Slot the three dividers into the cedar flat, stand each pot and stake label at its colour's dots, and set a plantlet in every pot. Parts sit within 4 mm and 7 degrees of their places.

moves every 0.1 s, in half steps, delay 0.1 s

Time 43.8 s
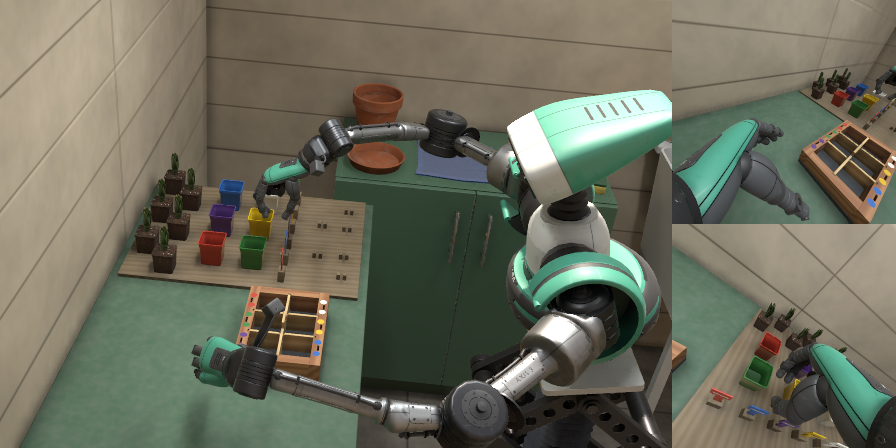C531 R484740655493600499402494517026t515526624i523567625m506567625r490540566l479539560e578712701 L476746533528572563591500459096t515512623i521394624m504394625r487393622l472396602e566727486

R488488606501504496500
R486486606501504496500
R486486606501504496500
R486488606501504498500
R486490606501506498500
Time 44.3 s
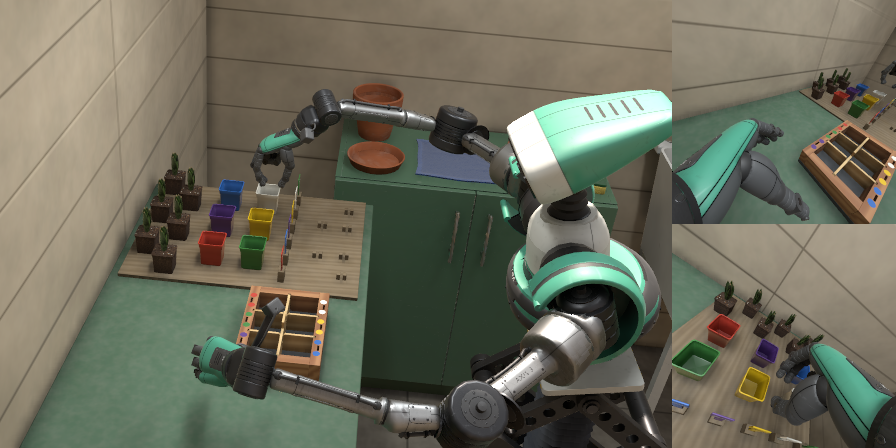C531 R481737684497600499402497520026t515526624i523567625m506567625r490540566l479539560e584711706 L476746533528572563591500459096t515512623i521394624m504394625r487393622l472396602e566727486

R488490606502506499500
R486492604503504497500e495488496
R488496588
R490500566502502499500
R495500534502502501500
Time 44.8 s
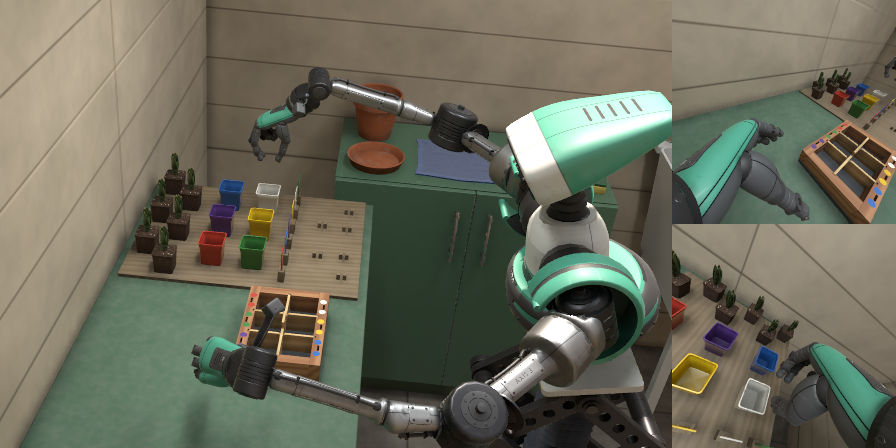C531 R478736710499600500403499524026t515526624i523567625m506567625r490540566l479539560e584709706 L476746533528572563591500460096t515512623i521394624m504394625r487393622l472396602e566728486

R499500510
hold
R502500501
hold
hold
hold
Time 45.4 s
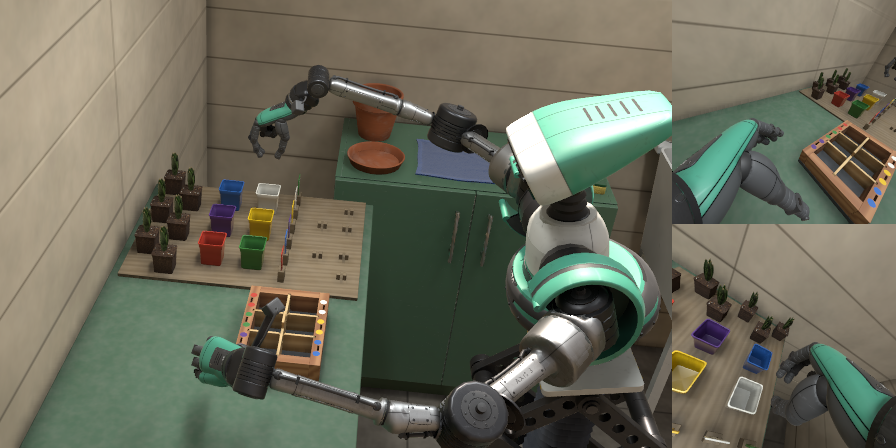C531 R478736713499600500403499524026t515526624i523567625m506567625r490540566l479539560e584709705 L476746533528572563591500459096t515512623i521394624m504394625r487393622l472396602e566728486

B501499502
L502500501500502500500 B502496503
L502500501 B504494505
L501498502500504500500 B505493507
L502498501500504500500 B505492508
L502500501500504500500 B506490509
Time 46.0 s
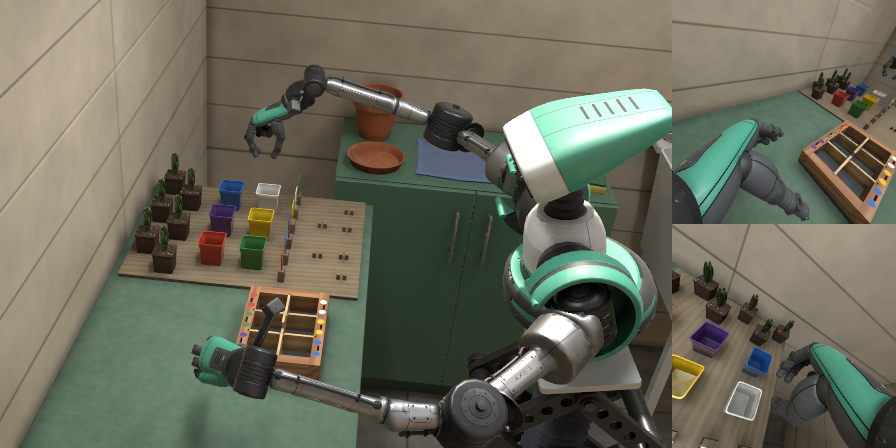C531 R475736713499600500403499523026t515526624i523567625m506567625r490540566l479539560e580709707 L476746533528572563591500459096t515512623i521394624m504394625r487393622l472396602e566728488

L506498502500504500500 B507489510
L503498503500504500500 B507488512
L503500503500506500500 B508487512
L504500501500506500500 B508486512
L504500501500506500500 B508486513
